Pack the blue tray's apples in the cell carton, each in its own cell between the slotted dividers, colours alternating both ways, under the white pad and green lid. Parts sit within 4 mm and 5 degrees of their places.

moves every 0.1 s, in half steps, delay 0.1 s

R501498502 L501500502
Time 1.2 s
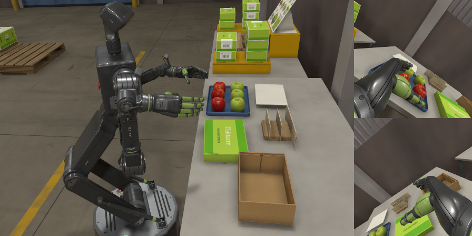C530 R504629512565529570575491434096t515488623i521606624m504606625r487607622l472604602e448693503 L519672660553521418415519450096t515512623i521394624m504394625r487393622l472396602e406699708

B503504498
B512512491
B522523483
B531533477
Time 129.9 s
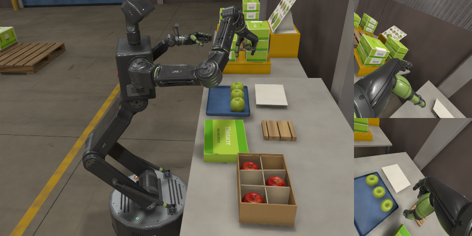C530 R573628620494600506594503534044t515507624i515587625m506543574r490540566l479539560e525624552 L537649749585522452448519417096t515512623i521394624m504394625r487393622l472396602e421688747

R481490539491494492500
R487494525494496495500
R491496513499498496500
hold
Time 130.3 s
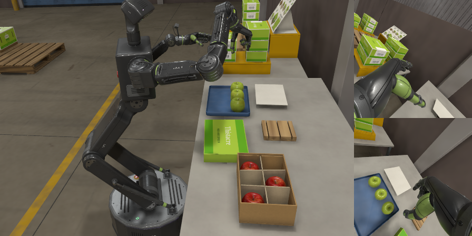C530 R570626628500600500593500537044t515507624i515587625m506543574r490540566l479539560e527620559 L537649749585522452448519417096t515512623i521394624m504394625r487393622l472396602e422688748

hold
hold
hold
hold
hold
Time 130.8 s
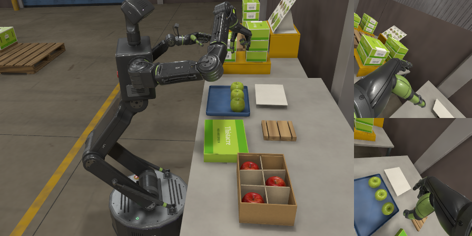C530 R570626629500600500593500537044t515507624i515587625m506543574r490540566l479539560e527620559 L537649749585522452448519417096t515512623i521394624m504394625r487393622l472396602e422688748

R496498495
R496498493
R496498493
hold
hold
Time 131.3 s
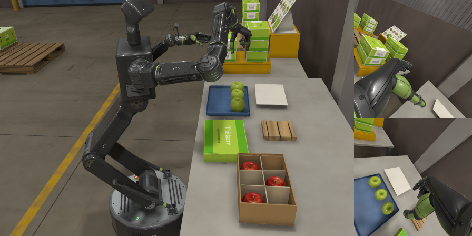C530 R569626628500600500593500537044t515507624i515587625m506543574r490540566l479539560e527620558 L537649749585522452448519417096t515512623i521394624m504394625r487393622l472396602e422688748

R497540497505494488500t499497500i500502500
R496582495510486478500
R495598491510482478500t500498500i500502500
R494596494507484483500t500499500
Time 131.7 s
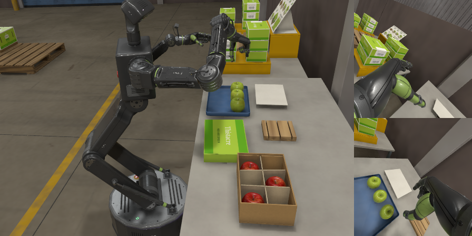C530 R569638628510599505589489544047t515505624i515589625m506543574r490540566l479539560e526628552 L537649749585522452448519417096t515512623i521394624m504394625r487393622l472396602e422688748

R496598499503484497500e478558463
R500598500497484509500 Le499498498
R502598501490484516500
R501598502487486519500
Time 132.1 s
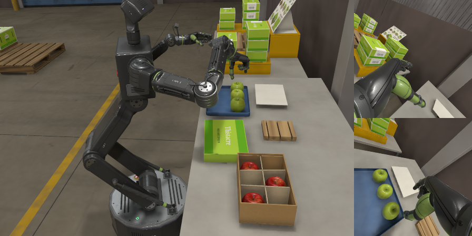C530 R569660628509599506583489554047t515504624i515589625m506543574r490540566l479539560e522642544 L537649749585522452448519417096t515512623i521394624m504394625r487393622l472396602e421688747

R500582500491490513500
R499572498494496508500
R499556496e495516497
R498542499500500500500
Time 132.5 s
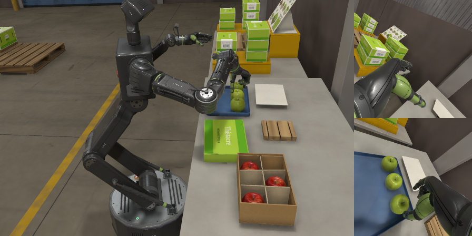C530 R569678628500600499580501560047t515504624i515589625m506543574r490540566l479539560e521650546 L537649749585522452448519417096t515512623i521394624m504394625r487393622l472396602e421688748

R498528499
R498516499
R499508496
hold
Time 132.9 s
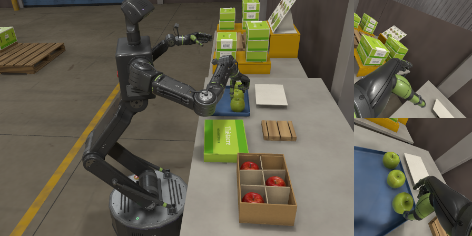C530 R569684628500600500580500560047t515504624i515589625m506543574r490540566l479539560e520652545 L537649749585522452448519417096t515512623i521394624m504394625r487393622l472396602e421688748

hold
hold
Re497518503
Re496540516
R498500499e493558525
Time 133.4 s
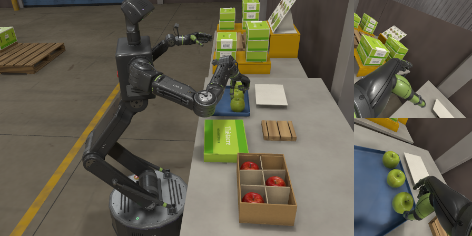C530 R569684628500600500580500560047t515504624i515589625m506543574r490540566l479539560e520654545 L537649749585522452448519417096t515512623i521394624m504394625r487393622l472396602e421688748

Re490564530
Re490564536
R499498498500500500500e489562541
Re487560546
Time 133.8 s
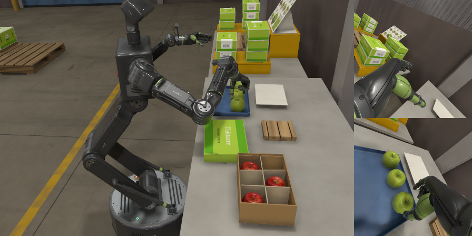C530 R569684628500600500580500560047t515504624i515589625m506543574r490540566l479539560e518667552 L537649749585522452448519417096t515512623i521394624m504394625r487393622l472396602e421688747

R497500497e486556550
Re483552555
Re483548560
R499498498500500500500e484542563
